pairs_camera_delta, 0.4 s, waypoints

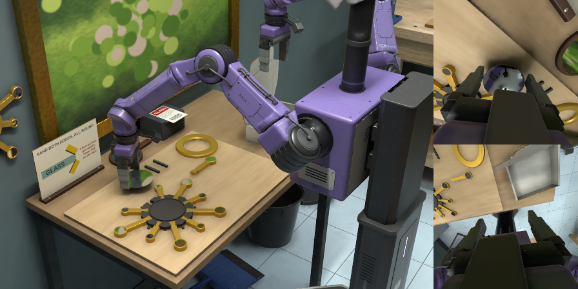R 175 -252 1773, 1 86 52, 62 -41 67, 94. L -262 92 1754, 0 85 52, 16 -51 84, 93. Base. Camera 1035, -1 -86 -52

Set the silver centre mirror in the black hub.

R: position x=+0 y=+0 z=+0 | L: position x=+68 y=+29 z=-67 rotation rx=+0.0 ry=+30.5 rz=+18.3 grip=-5 | base forward=+0 left=+0 turn_left=+0.0
